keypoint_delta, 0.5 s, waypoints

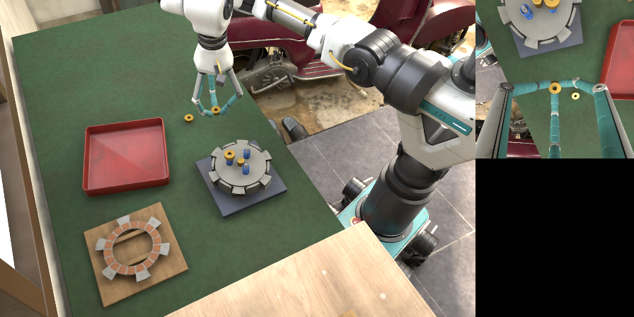R -43 687 651, 0 100 1, -96 0 29, 18, tips 0 -15 199, 13 8 199, -13 8 199. Camera 787, 1 81 59, 100 -2 0

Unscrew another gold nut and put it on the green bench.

R495570506481499492522499504t500517494i476485489m524487490
